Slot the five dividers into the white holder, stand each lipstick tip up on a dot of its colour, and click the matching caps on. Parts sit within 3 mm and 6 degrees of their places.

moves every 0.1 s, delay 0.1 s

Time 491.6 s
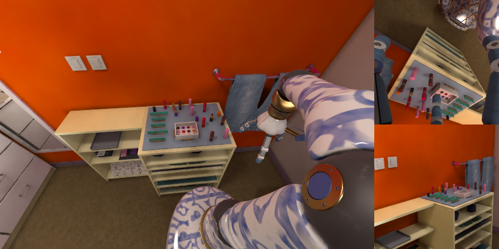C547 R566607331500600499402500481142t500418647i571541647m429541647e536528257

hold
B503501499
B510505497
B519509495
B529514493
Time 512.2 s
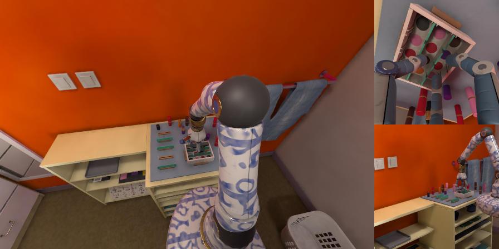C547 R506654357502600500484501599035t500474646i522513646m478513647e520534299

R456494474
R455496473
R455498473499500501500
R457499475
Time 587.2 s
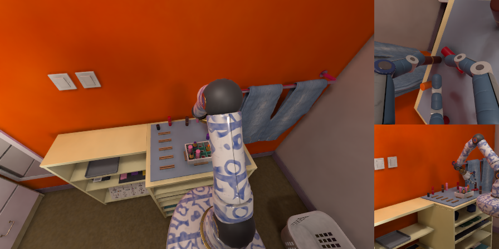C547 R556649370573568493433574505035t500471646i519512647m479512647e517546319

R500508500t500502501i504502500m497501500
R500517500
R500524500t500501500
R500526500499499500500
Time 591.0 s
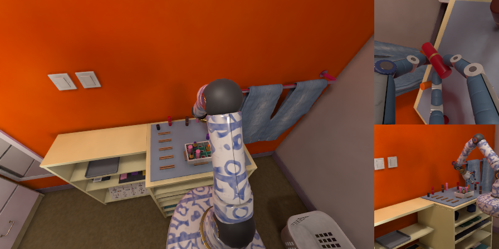C547 R556648370574567493433574504030t500472646i517510651m482511651e517546319

R503499497501500501500
R505498495501500504500
R505498496501500509500
R504499498501500514500
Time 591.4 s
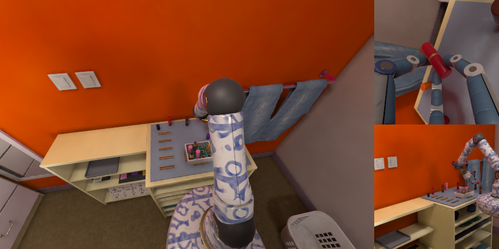C547 R557648369571570494430571505030t500472646i517510651m482511651e520544316

R503499499501500518500
R503499498501500519500
R503500499502500519500
R503500499502500520500
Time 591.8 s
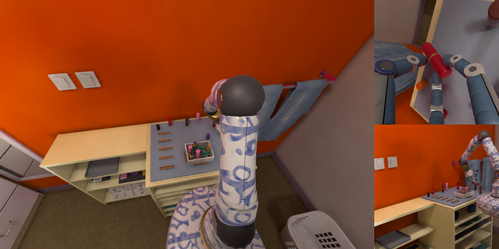C547 R557648369554584495416554506030t500472646i517510651m482511651e526540311

R503500499502500520500
R503500499501500520500
R503501500501500519500
R503501499502500519500
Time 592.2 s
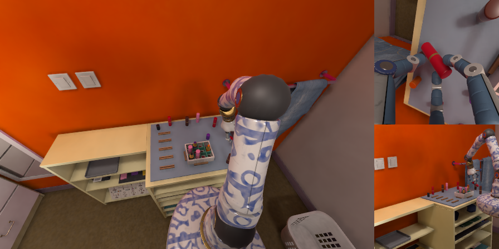C547 R558648369529596497404529507030t500472646i517510651m482511651e535537307

R502501499502500519500
R502500499502500520500
R503501500502500520500
R503502499501500519500
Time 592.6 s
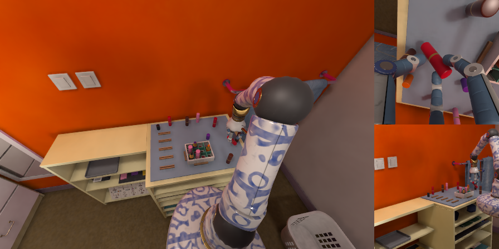C547 R558649369501600499400501508030t500472646i517510651m482511651e543537304

R503502499501500519500
R503502499502500520500
R503502499502500520500
R503502499502500519500
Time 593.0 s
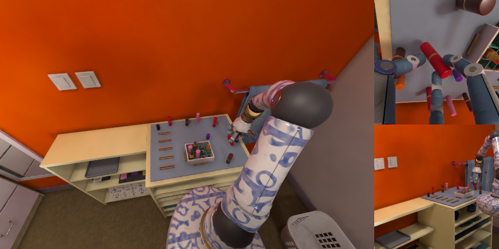C547 R558649368474597501404474508030t500472646i517510651m482511651e554540305

R502502499502500518500
R502502499501500517500
R502504499501500513500
R502506499501500509500
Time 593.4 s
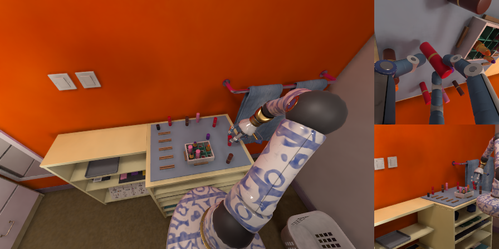C547 R558650368450586503414450507030t500472646i517510651m482511651e565546306

hold
hold
R500500500
hold
R500500500500500501500
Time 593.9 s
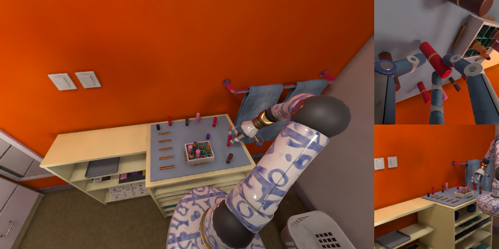C547 R559651368443582504418443507030t500472646i517510651m482511651e569549306

R499502500500500502500
R499504500501500504500
R500507500501500505500
R501509499501500506500
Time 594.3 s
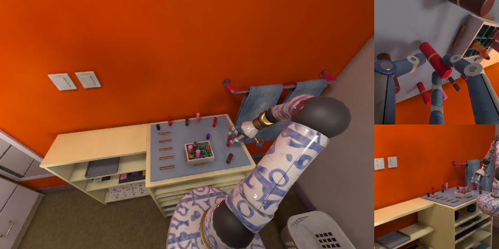C547 R558652368441580505420440507030t500472646i517510651m482511651e571550307

R501510500
R501510500
R500506500
hold
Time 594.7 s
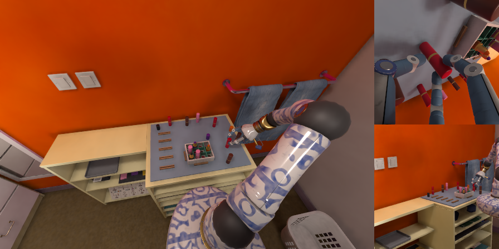C547 R559656368436577505423436506030t500472646i517510651m482511651e574554308

hold
hold
R499500500499500500500i498500499m502499499
Ri499500500m501500500
Rt500499500i501500500m499501500
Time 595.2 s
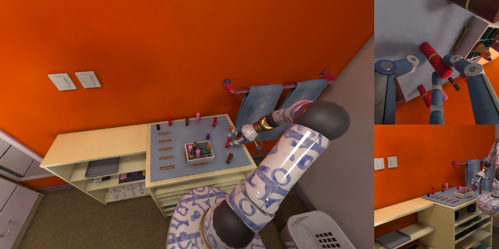C547 R558656368436577505423436507030t500472646i518510651m482511651e574554308

Rt500498500i501501500m499501500
Rt500497500i502501500m498501500
R500499500t500496500i503502499m497501499
R502490501t500492500i507504498m493504498
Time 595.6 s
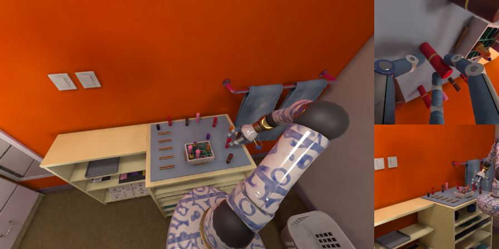C547 R558656368436577505423436507034t500470647i519511651m480512651e574554308

R503481502500501499500i509505497m491505497
R504479504499503494500t500497500i506504497m494503497
R506481506498504488500t500501500i503501498m498501498
R507485508497505484500t500504500i500500499
